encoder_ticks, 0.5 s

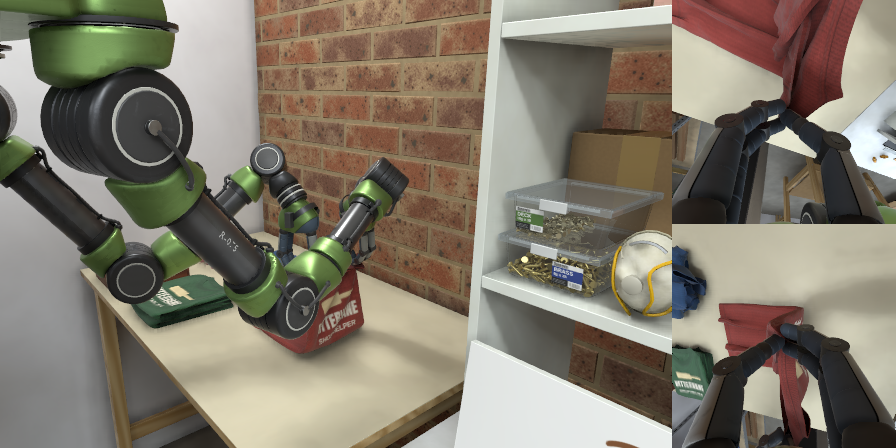R joints 0 33 89 51 -96 112, 688 -112 200, 22 19 -96, -12 -97 -22, 0, tips 0 -8 145, 12 5 147, -12 4 147. L joints -26 29 102 36 -102 143, 530 -79 204, -5 -4 -100, 15 -99 3, 0, tips 0 4 145, 12 -7 146, -12 -4 146. Torso joints 603. Base. Camera -211 -747 587, 76 59 -27, 61 -79 0
2050,2424,3060,2623,955,3319,0,0,-8,145,12,5,147,-12,4,147,1750,2374,3204,2457,882,3673,0,0,4,145,12,-7,146,-12,-4,146,603,0,0,2048

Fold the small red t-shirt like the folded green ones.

2042,2427,3062,2625,962,3325,0,0,23,125,12,-20,131,-12,-21,132,1760,2379,3210,2464,868,3679,0,0,-26,124,12,19,133,-12,18,133,603,0,0,2048
